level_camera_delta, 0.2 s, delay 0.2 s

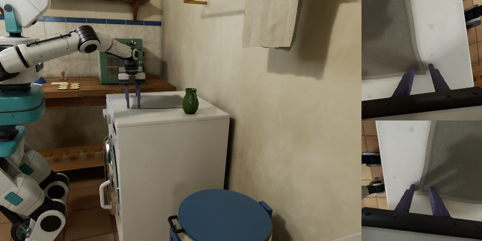R -234 356 1322, 3 100 1, 98 -3 19, 42. L -288 356 1579, 3 100 0, -98 3 -18, 45. Camera 1220, 1 31 95, 100 -3 0

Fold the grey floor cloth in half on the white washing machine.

R496503500499500501458 L496503499500500501455
